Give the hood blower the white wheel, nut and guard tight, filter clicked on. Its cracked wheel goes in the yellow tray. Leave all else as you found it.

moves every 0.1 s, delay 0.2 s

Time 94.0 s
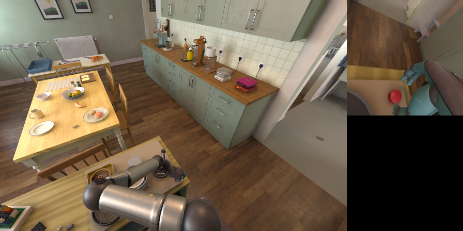C541 R506734357500600500600500498049t515515624i524579625m507579625r490540566l479539559e436633295

R501515500t500504500i500495500
R501511500i500495500m500495500
R501506500t500504500i500495500m500495500
Rt500504500i500495500m500495500
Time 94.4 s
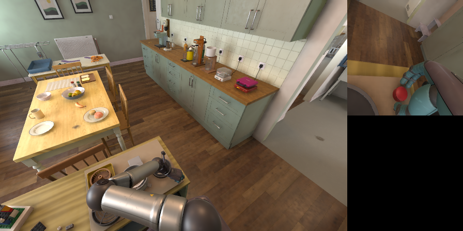C541 R505740357500600500600500498036t515521624i524572625m507572625r490540566l479539559e437637295

Rt500504500i500495500m500495500
Rt499504500i500495500m500495500
Rt499504500i500495500m500495500
Rt500501500i500499500m499500500
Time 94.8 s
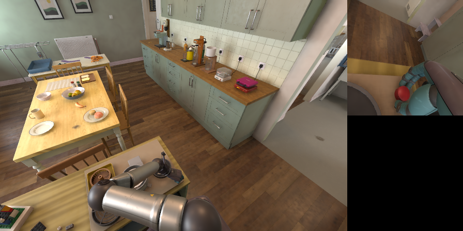C541 R505741358500600500600500498026t516525624i524566625m507567625r490540566l479539559e437638296

Rt501511497i499496498m499496498r500500499
Rt502521494i498492497m499492496r500500497l500501498
Rt503526491i498488496m500488495l501500497
Rt502524492r500500497l501500497
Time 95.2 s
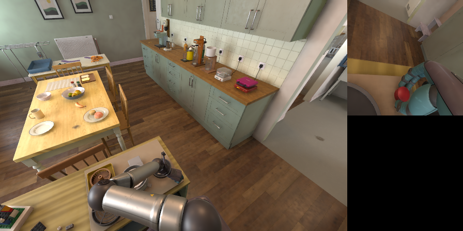C541 R505741358500600500600500498024t515526625i524564625m506565625r490540566l479539559e437638296

Rt502524492i498486496m500488495r500500497l501501498
R501492499l501500498
R501478500r500500497l500500498
R500461500500498500500
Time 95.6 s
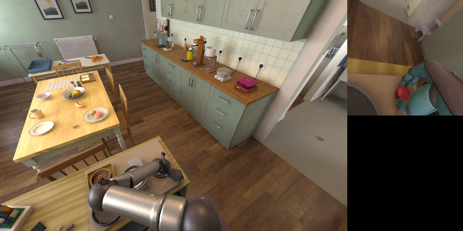C541 R505741358500600500600500498021t516528624i524564625m506564625r490540562l479539556e437638296

R498449500500496500500r500501497l500500498
R489445499500493500500
R474449497500490500500
R456461496500487500500r499501498l500501499
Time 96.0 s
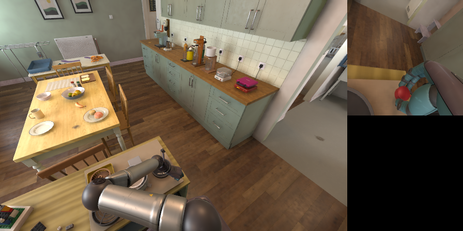C541 R505730358500600500600500500021t516528624i524563625m506564625r490540559l479539554e435630293

R439477495500486500500
R428490495500486500500
R423497495500487500500r500501499l500501499
R423499495499487500500
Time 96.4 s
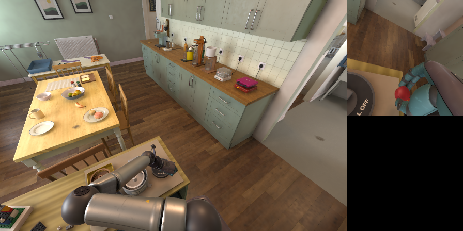C541 R491715357500600500599500514021t516528624i524563625m506564625r490542557l479540552e432619280

R423500495499486501500
R424500494500486501500e501509475
R427501494500487501500
R438503495500489500500
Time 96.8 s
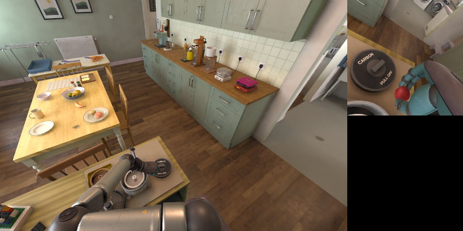C541 R463714355500600500595500530021t516528624i524563625m506564625r490542556l478541551e432620267

R454507497500492500500
R472508498500495501500
R488505498
hold
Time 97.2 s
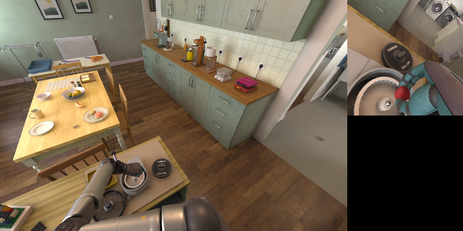C541 R440716354501600500590500544021t516528624i524563625m506564625r490542556l478541551e433624262

hold
hold
R501504500
R501510500
